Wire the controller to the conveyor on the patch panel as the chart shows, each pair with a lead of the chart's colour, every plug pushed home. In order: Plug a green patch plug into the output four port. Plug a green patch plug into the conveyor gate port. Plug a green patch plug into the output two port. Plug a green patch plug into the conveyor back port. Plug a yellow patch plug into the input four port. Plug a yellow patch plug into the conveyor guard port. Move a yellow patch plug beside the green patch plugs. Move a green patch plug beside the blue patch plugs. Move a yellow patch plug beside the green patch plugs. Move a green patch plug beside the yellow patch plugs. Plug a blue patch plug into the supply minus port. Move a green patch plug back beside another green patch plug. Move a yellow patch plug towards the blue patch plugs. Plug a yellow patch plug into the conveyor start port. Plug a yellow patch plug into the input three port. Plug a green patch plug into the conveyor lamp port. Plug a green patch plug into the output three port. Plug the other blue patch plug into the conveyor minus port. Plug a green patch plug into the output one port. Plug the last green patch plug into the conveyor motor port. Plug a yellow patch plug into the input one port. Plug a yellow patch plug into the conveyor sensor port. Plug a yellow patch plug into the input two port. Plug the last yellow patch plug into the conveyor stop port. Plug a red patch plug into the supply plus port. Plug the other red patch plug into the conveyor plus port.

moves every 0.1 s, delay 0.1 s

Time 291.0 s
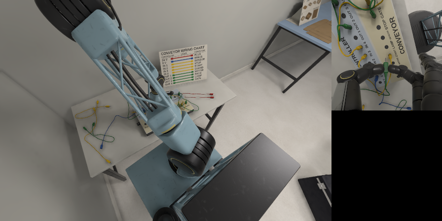C558 R493705386499600500511500401007t500482657i530594677m500513661r470594676e461534345 E463558

R513500501498500521500t500512493m500481488e527509539
R515502502497500526500t500513492m500479487e523522550
R514506502497500528500t500514492i500499500e521536559
R514508503498500527500m500479487e521547563
R511512502498500525500e521554562
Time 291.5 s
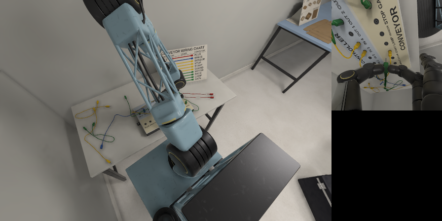C558 R498706386460591495511500401006t500482657i530594677m500512660r470594676e472546369 E463558

R509517501498500523500e528554559
R507520501498500521500
R506524500498500515500e542539543
R504528500499500508500e531533531
R501521499
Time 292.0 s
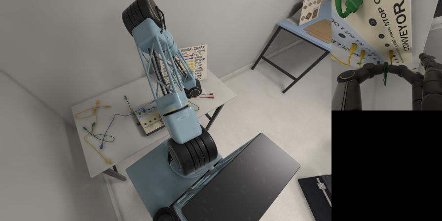C558 R501716387432573492512500401006t500483657i530594677m500512660r470594676e487569393 E463558

R500509499500500501500
Rt500513492m500480488
Rt500509494i500498501m500485491r500498501
Rt500506496i500497501m500490495r500497502
Rt500506497i500499501m500491496r500498501
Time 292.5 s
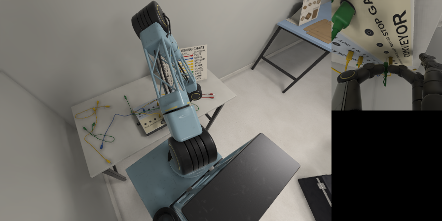C558 R502720387431572492512500401007t500483657i530593677m500512660r470593676e489571395 E463558

R500500500r500501500
R500502500i500502499m500490495
R499504500
R499505500
R499506500
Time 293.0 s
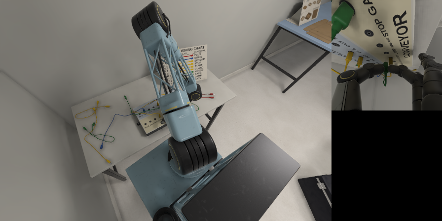C558 R501721387431572492512500401007t500482657i530594677m500513661r470594677e489572395 E463558

R499506500
R500506500
R500505500
R500504500
R500503500
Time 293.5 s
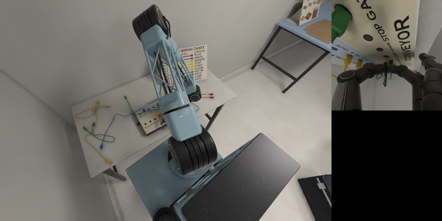C558 R501724387431572492512500401007t500482657i530594676m500513661r470594677e489575397 E463558

R500503499
R500503500
R500503500t500507496m500489494
R500503500
R500503501t500506497m500490495
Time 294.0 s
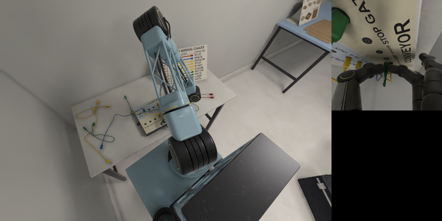C558 R501725387431572492512500401007t500482657i530594676m500512660r470594677e489576397 E463558

R500503501t500508496m500488494r500501499
R499504501t500509495m500486492
Rt500510494m500483490
Rt500512493m500481489
R500500500t500513492m500479487
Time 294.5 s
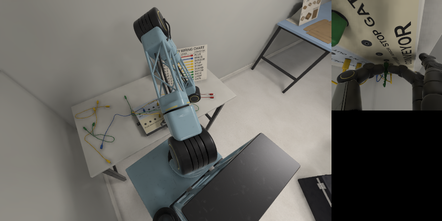C558 R501726387431572492512500401007t500482657i530594676m500512660r470595676e489577398 E463558

hold
hold
Rt500513492
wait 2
R500503501
R500505502
